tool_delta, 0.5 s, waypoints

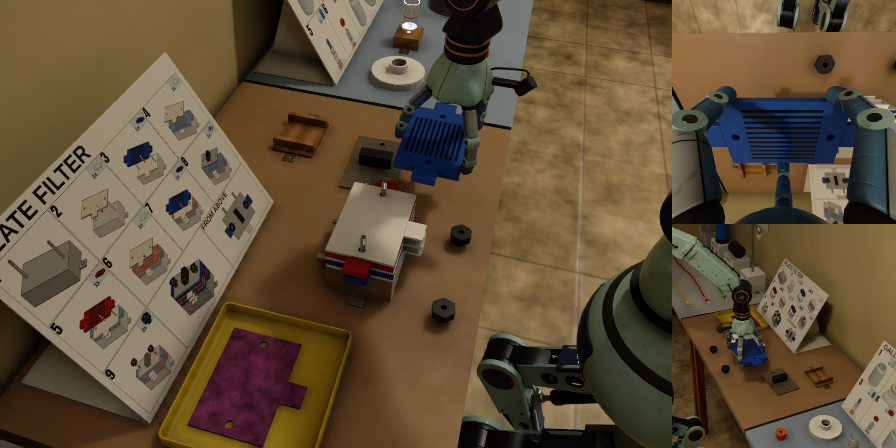R 180 563 725, 1 100 1, -74 2 -67, 122, tips 0 -67 148, 55 28 148, -68 38 147. Camera 707, 0 72 69, 100 0 0

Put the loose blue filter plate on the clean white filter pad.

R519612498499500500486t500504501i491500500m514492503
